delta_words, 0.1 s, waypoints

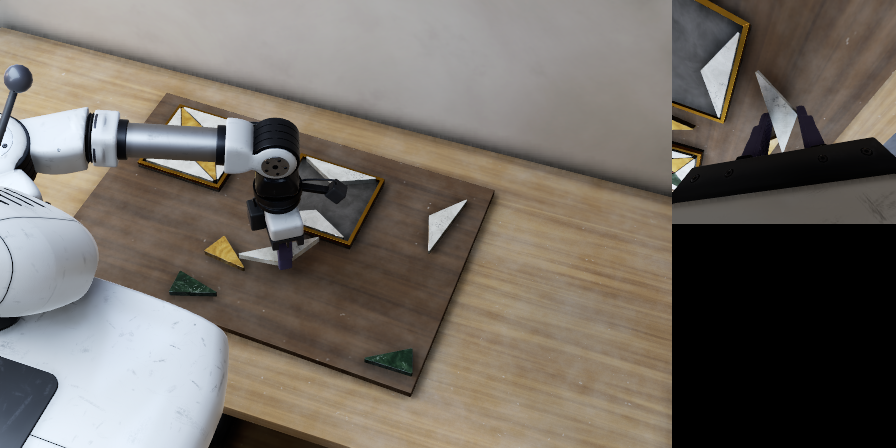R -76 1214 951, 0 100 0, 26 0 -96, 36. Base. Camera 1279, 0 77 64, 100 -1 0

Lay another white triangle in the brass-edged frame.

R right 8 away 66 tipaway 1 ccw 21 close 10 B500500500
